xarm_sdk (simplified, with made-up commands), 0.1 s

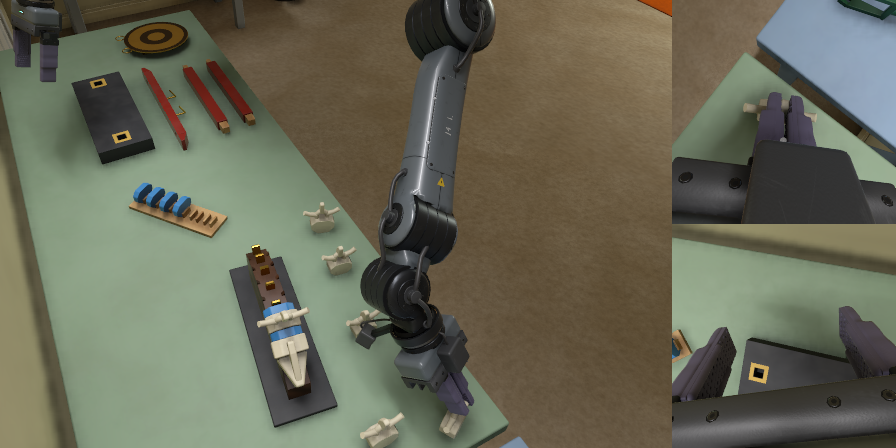R 302 -362 210, 41 0 -91, -16 -98 -7, 94. L 447 642 76, 3 57 -82, 100 -4 0, 7. Base. Camera 849 683 809, -59 -36 -72, -52 85 0
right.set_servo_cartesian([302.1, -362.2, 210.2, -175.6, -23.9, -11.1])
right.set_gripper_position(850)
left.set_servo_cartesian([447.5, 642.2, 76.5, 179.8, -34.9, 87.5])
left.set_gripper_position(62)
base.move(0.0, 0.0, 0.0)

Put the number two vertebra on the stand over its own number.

left.set_servo_cartesian([447.4, 642.2, 80.5, 179.6, -34.9, 87.6])
left.set_gripper_position(2)
